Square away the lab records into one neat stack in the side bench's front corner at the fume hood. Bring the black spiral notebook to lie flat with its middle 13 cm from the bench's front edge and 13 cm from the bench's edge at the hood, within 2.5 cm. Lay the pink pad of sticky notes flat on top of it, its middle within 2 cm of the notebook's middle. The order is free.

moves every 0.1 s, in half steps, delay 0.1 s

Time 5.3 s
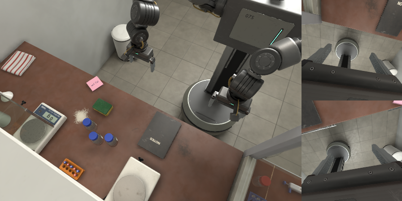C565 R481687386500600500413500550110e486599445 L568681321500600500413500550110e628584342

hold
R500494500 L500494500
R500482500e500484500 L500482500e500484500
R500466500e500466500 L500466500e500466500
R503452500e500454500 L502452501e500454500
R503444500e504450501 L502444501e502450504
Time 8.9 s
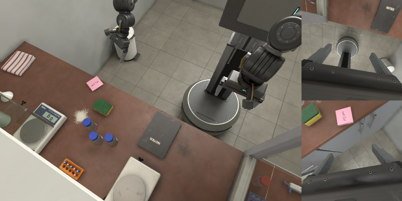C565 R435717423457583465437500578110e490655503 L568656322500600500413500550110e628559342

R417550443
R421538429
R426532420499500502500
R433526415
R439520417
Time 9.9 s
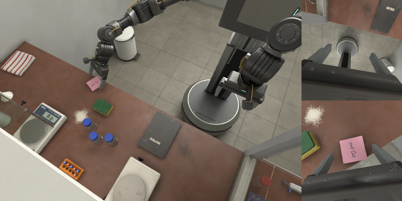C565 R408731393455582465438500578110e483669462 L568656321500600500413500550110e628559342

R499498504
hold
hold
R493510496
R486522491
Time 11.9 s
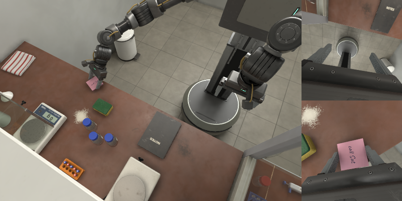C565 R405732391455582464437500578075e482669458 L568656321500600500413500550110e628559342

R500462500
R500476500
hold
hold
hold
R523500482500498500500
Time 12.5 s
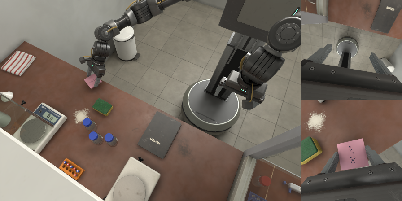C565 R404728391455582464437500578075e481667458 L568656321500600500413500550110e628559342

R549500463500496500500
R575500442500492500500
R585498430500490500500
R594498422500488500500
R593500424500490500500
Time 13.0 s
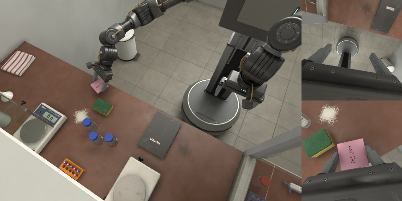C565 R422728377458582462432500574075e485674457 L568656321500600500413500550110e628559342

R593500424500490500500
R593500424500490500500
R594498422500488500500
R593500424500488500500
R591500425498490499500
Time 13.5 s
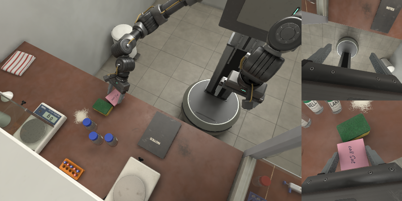C565 R444728359461582458426499568075e490681447 L568656321500600500413500550110e628559342

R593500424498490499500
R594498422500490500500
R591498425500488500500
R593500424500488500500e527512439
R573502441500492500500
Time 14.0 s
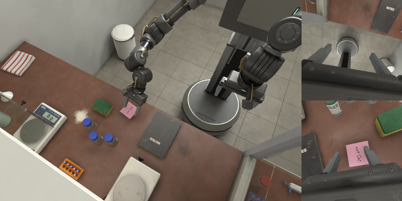C565 R470728338466582454420500560067e498686433 L568656321500600500413500550110e628559342

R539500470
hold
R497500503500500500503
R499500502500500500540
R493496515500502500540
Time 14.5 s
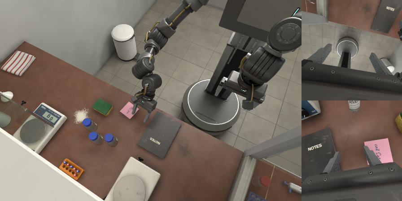C565 R474728334466582454419500559077e499687429 L568656321500600500413500550110e628559342

R483492533500504500500
R468490557500506500500
R458490572500508500500
R457496566
R462506549498504499500
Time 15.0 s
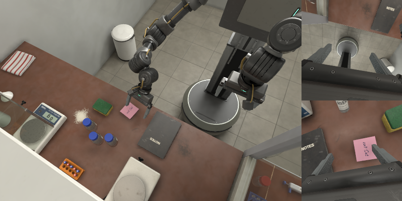C565 R468726346464582455422500562110e496687440 L568656321500600500413500550110e628559342

R469518524
R477526502
R488520493
hold
hold
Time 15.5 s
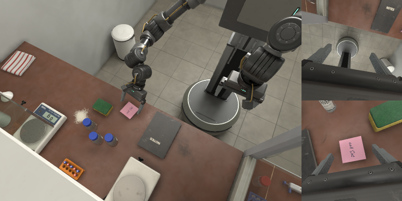C565 R462730349464582455422500563110e495686443 L568656321500600500413500550110e628559342

hold
hold
R495512493
R490524487
R490530484
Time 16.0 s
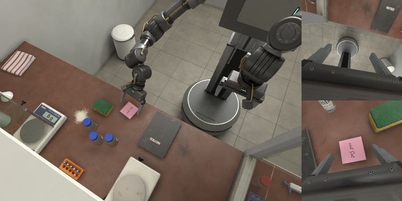C565 R461732349464582455422500563110e496687443 L568656321500600500413500550110e628559342

R492526485
R494514492
R497504497
hold
R502500501500500500460
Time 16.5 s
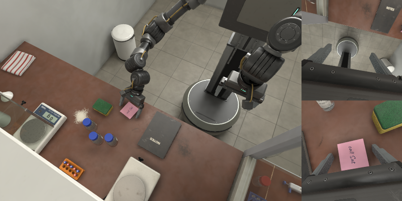C565 R459736346464582455422500563110e496687441 L568656321500600500413500550110e628559342

R502500501500500500460
R500500500500500500460
R500498500500500500467
hold
hold
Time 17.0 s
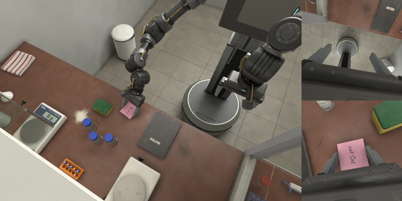C565 R459736346464582455422500563075e496687441 L568656321500600500413500550110e628559342

R500496500
R500482500500500500492
R500466500
R500460500
R500462500
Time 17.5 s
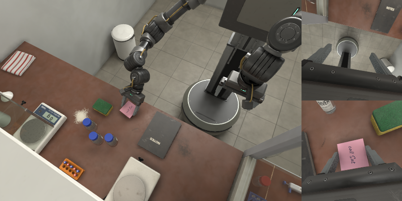C565 R459730346464582455422500563075e495686440 L568656321500600500413500550110e628559342

R501478498
hold
hold
hold
R520498485500498500500
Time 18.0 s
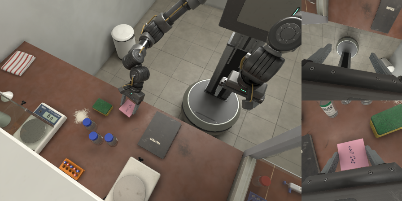C565 R459728346464582455422500563075e495685439 L568656321500600500413500550110e628559342

R541498469500496500500
R562498451500494500500
R574500440502492501500
R582500433500490500500e527508447
R584500435500490500500e527506447
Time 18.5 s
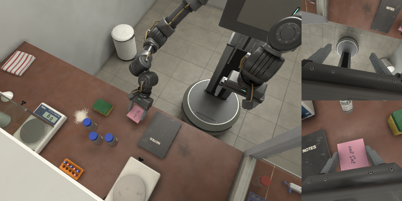C565 R477728332467582453418500558075e500688429 L568656321500600500413500550110e628559342

R581498435500492500500
R583500436500492500500
R580498436500490500500
R577500439500490500500
R562498451
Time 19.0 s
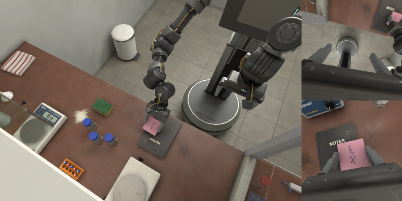C565 R495728317470582451414500552075e509689415 L568656321500600500413500550110e628559342

R544500466498496499500
R523500482
hold
R502498501
hold
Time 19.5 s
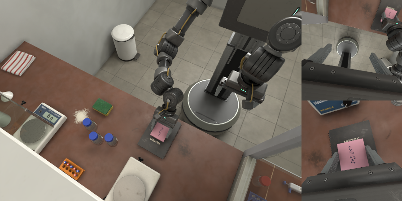C565 R501728313472582450413501550075e511689411 L568656321500600500413500550110e628559342

hold
R500500500
R500502500
R498510499
R498518499
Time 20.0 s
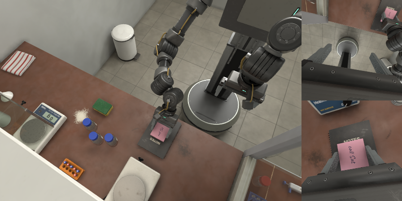C565 R501729312472582450413500550075e511689411 L568656321500600500413500550110e628559342

R498520499
R498518499
R498514499
R500508500500498500521
hold
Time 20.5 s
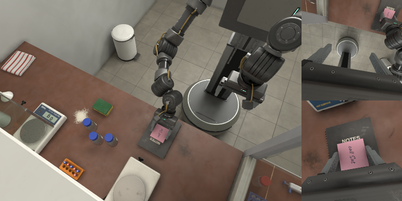C565 R501733312472582450413500550075e511689412 L568656321500600500413500550110e628559342

R502502501
hold
R500500500
hold
R500500500
R500504500
R504510498
R522510487
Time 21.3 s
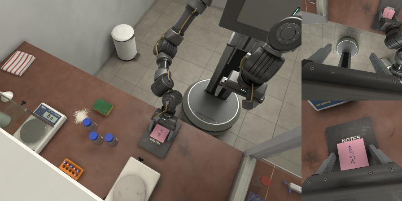C565 R501733312472582450413500549096e511689413 L568656322500600500413500550110e628559342

R542510475500500500500
R561510462e528498463
R569510456501500498500e532494456
R574510455
R573510457
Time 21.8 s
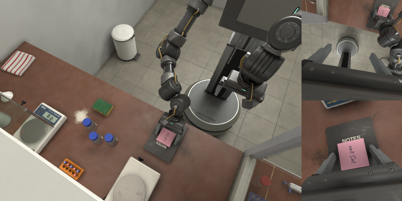C565 R512733305471581450413500550096e517688404 L568656322500600500413500550110e628559342

R573510457
R573510457
R574510455
R573510457
R573510457
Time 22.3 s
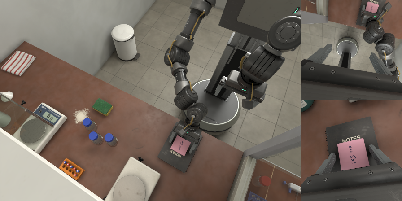C565 R532733293471581450413500550096e528686393 L568656322500600500413500550110e628559342

R573510457
R573510457e553474453
R573510457e556470453
R573510457
R572510458
